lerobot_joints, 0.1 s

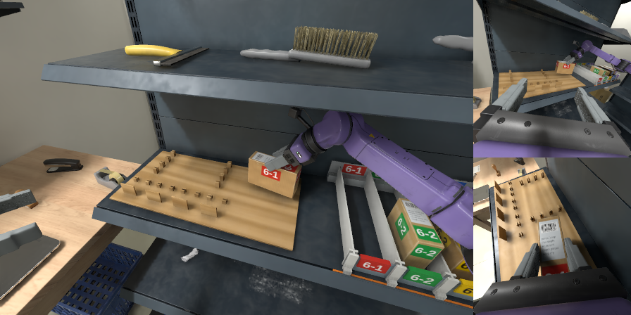R joints 91 41 105 79 83 75 -44, 657 -111 1030, 36 61 -71, 86 -51 1, 49. L joints 106 126 88 127 144 59 -83, 393 367 1102, 67 -74 -9, -74 -67 0, 94. Torso joints 663. Base. Head 0 34. Camera 139 0 1398, 82 0 -57, 0 -100 0
{"right_j1.pos": 90.8, "right_j2.pos": 40.7, "right_j3.pos": 105.0, "right_j4.pos": 78.9, "right_j5.pos": 83.4, "right_j6.pos": 74.5, "right_j7.pos": -44.4, "right_grip.pos": 52, "left_j1.pos": 105.7, "left_j2.pos": 126.0, "left_j3.pos": 88.4, "left_j4.pos": 127.2, "left_j5.pos": 144.3, "left_j6.pos": 58.9, "left_j7.pos": -82.5, "left_grip.pos": 100, "t1.pos": 663.5, "forward.pos": 0.0, "left.pos": 0.0, "turn_left.pos": 0.0, "pan.pos": 0.0, "tilt.pos": 34.5}

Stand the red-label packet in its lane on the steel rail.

{"right_j1.pos": 92.1, "right_j2.pos": 47.7, "right_j3.pos": 103.9, "right_j4.pos": 93.3, "right_j5.pos": 73.8, "right_j6.pos": 69.7, "right_j7.pos": -20.1, "right_grip.pos": 49, "left_j1.pos": 105.7, "left_j2.pos": 126.1, "left_j3.pos": 88.4, "left_j4.pos": 127.2, "left_j5.pos": 144.3, "left_j6.pos": 58.9, "left_j7.pos": -82.5, "left_grip.pos": 100, "t1.pos": 663.5, "forward.pos": 0.0, "left.pos": 0.0, "turn_left.pos": 0.0, "pan.pos": 0.0, "tilt.pos": 34.5}
